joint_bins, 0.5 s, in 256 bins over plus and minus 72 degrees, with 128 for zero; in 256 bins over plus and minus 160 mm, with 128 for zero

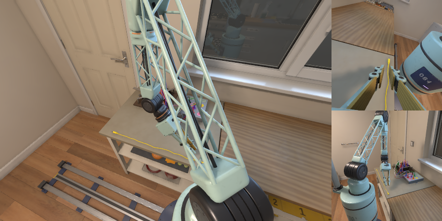R joints 7 46 140 -36 42 -10, 299 -166 871, -66 -32 -68, -58 80 18, 20. Torso joints 128. Base. Camera 49 166 1560, 60 -38 -71, -54 -84 0

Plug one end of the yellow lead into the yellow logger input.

125 130 129 127 129 132 29 128 128 128 128
